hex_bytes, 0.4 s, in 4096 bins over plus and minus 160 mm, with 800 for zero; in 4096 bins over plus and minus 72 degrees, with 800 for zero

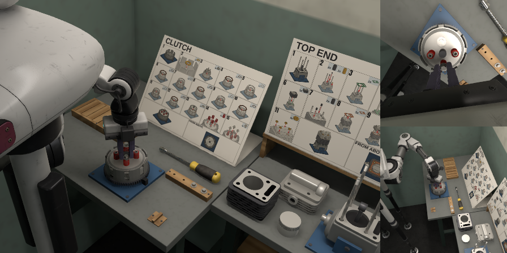R -131 736 856, -1 100 0, 96 1 28, 16. Base. Camera 1643, 4 59 80, 100 -6 0

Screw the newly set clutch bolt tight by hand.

7FA8008037F8806470FFF800800800
